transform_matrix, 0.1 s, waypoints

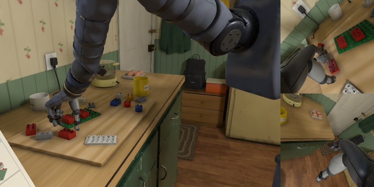R 464 -208 252, 0 0 -100, 100 0 0, 96, tips 15 -12 123, 21 106 124, 4 106 125, -13 107 122, -28 104 102. L 335 581 62, 0 0 -100, -83 -56 0, 69, tips 15 -5 124, 24 -89 125, 6 -88 125, -10 -40 66, -22 -39 60. Base. Camera -374 703 390, 83 -46 -31, -49 -87 0
right matrix: 0.000 1.000 0.000 0.464 1.000 0.000 -0.001 -0.208 -0.001 0.000 -1.000 0.252; gripper: 0.096; thumb: 0.015 -0.012 0.123; index: 0.021 0.106 0.124; middle: 0.004 0.106 0.125; ring: -0.013 0.107 0.122; little: -0.028 0.104 0.102
left matrix: 0.564 -0.826 0.003 0.335 -0.826 -0.564 0.001 0.581 0.001 -0.003 -1.000 0.062; gripper: 0.069; thumb: 0.015 -0.005 0.124; index: 0.024 -0.089 0.125; middle: 0.006 -0.088 0.125; ring: -0.010 -0.040 0.066; little: -0.022 -0.039 0.060
base: 0.000 0.000 0.000

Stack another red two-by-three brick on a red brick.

right matrix: 0.000 1.000 0.000 0.464 1.000 0.000 0.000 -0.208 0.000 0.000 -1.000 0.252
left matrix: 0.562 -0.827 0.004 0.336 -0.827 -0.562 -0.002 0.582 0.004 -0.002 -1.000 0.051; gripper: 0.061; thumb: 0.015 -0.010 0.124; index: 0.024 -0.084 0.125; middle: 0.006 -0.083 0.125; ring: -0.010 -0.039 0.065; little: -0.021 -0.039 0.059
